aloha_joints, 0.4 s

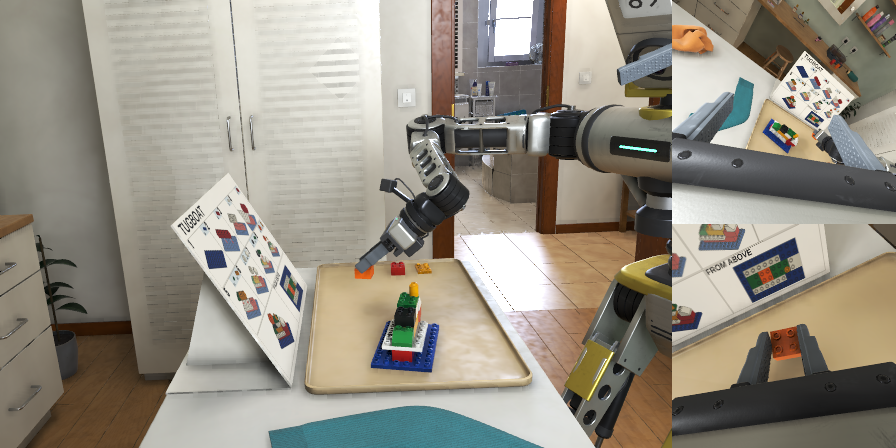R joints 90 46 -105 116 -143 94 112, 506 -258 900, 61 -45 -66, -59 -81 0, 30. L joints 31 90 22 139 -83 63 61, 360 232 1216, 84 -41 -36, -25 -87 42, 110. Torso joints 357. Base. Camera 935 713 1263, -35 -90 -26, -93 37 -5
[0.548, 1.563, 0.379, 2.418, -1.450, 1.105, 1.059, 1.00, 1.574, 0.804, -1.833, 2.033, -2.491, 1.639, 1.949, 0.28, 0.357, 0.000, 0.000, 0.000]

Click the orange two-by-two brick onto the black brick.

[0.548, 1.554, 0.379, 2.421, -1.455, 1.111, 1.058, 1.00, 1.597, 0.479, -1.788, 1.894, -2.371, 1.775, 2.044, 0.00, 0.358, 0.000, 0.000, 0.000]
